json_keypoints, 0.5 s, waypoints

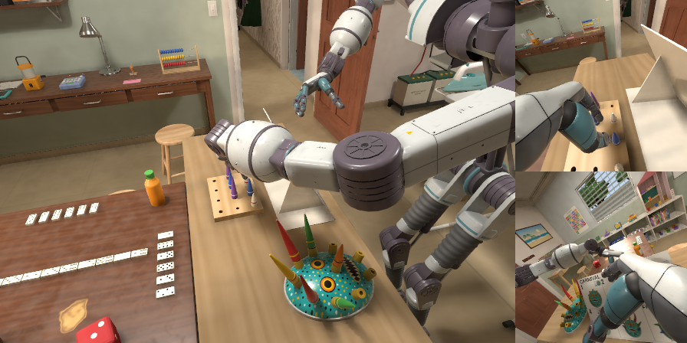R 382 -283 1076, -1 91 -42, 100 2 1, 119, tips 21 -14 152, 30 130 154, 6 130 154. L 694 -215 893, -32 -1 -95, -34 94 10, 14, tips 21 -34 154, 23 -82 154, 9 -54 93. Base. Camera 763 662 1541, -12 -79 -60, -98 18 -4
{"right": {"points": [383.7, -391.4, 1127.1, 312.6, -283.9, 1076.1, 451.6, -281.4, 1076.8], "thumb": [21.4, -13.5, 151.9], "index": [29.9, 129.7, 153.6], "middle": [5.8, 130.3, 154.5]}, "left": {"points": [732.2, -213.4, 1006.7, 687.8, -198.9, 894.8, 699.4, -231.1, 891.4], "thumb": [21.4, -33.5, 153.5], "index": [23.2, -82.4, 154.3], "middle": [8.6, -54.3, 92.9]}, "base": [0.0, 0.0, 0.000]}

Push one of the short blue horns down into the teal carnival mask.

{"right": {"points": [383.7, -391.3, 1127.2, 312.5, -283.8, 1076.1, 451.5, -281.3, 1076.9], "thumb": [21.3, -13.4, 152.0], "index": [30.0, 129.5, 153.6], "middle": [5.7, 130.2, 154.5]}, "left": {"points": [732.5, -209.7, 996.2, 688.1, -195.4, 884.3, 699.7, -227.4, 880.8], "thumb": [21.5, -33.5, 153.5], "index": [23.1, -82.7, 154.4], "middle": [8.2, -54.2, 93.0]}}
